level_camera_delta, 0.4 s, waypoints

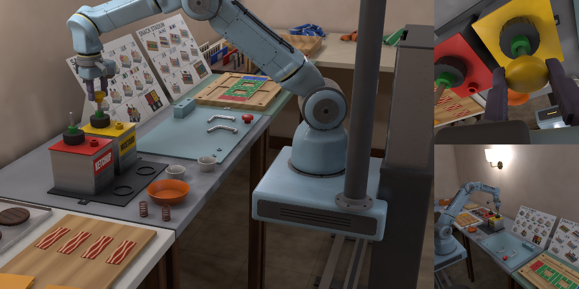R -342 476 1519, 0 100 1, 58 -1 82, 37. Base. Camera 688, 0 38 93, 100 1 0

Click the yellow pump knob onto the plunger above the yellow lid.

R500503499498500500511 B500500500
